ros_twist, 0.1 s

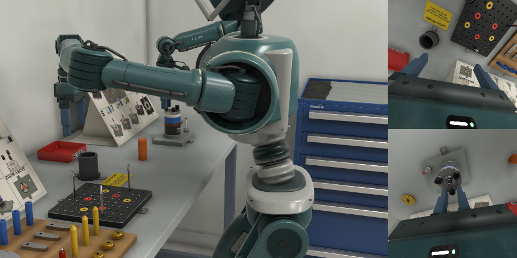R 310 -459 133, 0 0 -100, 26 96 0, 22. L 483 21 188, 0 0 -100, 0 100 0, 110. Base. Camera 28 1324 570, 10 -95 -28, -99 -10 1

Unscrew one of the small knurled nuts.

right_twist: {linear: {x: 0.000, y: 0.000, z: 0.000}, angular: {x: 0.00, y: 0.00, z: 0.00}}
right_gripper: {position: 0.028}
left_twist: {linear: {x: 0.000, y: 0.000, z: 0.000}, angular: {x: 0.00, y: 0.00, z: 0.00}}
left_gripper: {position: 0.110}
cmd_vel: {linear: {x: 0.000, y: 0.000}, angular: {z: 0.00}}
